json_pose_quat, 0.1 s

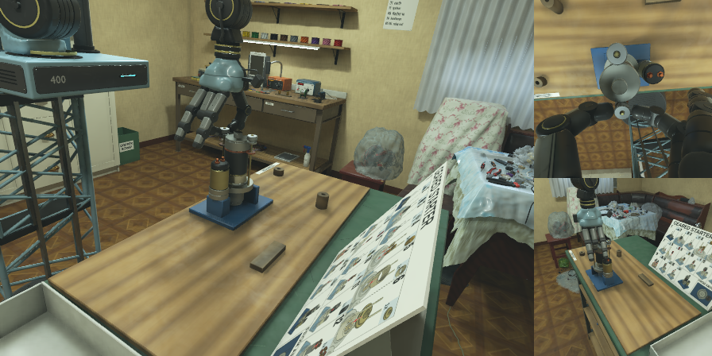R 510 121 210, 1 0 -100, -23 -97 0, 26, tips 0 -26 158, 30 110 168, 0 23 160, -30 112 167. Base. Camera 913 -564 426, -35 86 -38, 91 41 10
{"arm": {"position": [0.510, 0.121, 0.210], "rotation": [0.001, -0.993, 0.118, -0.003], "gripper": 0.026, "thumb": [0.000, -0.026, 0.158], "index": [0.030, 0.110, 0.168], "middle": [0.000, 0.023, 0.160], "ring": [-0.030, 0.112, 0.167]}, "base": [0.000, 0.000, 0.000]}

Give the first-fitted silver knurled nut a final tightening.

{"arm": {"rotation": [0.001, -0.993, 0.120, -0.003], "gripper": 0.022, "thumb": [0.000, -0.023, 0.158], "index": [0.030, 0.124, 0.157], "middle": [0.000, 0.021, 0.160], "ring": [-0.030, 0.125, 0.157]}}
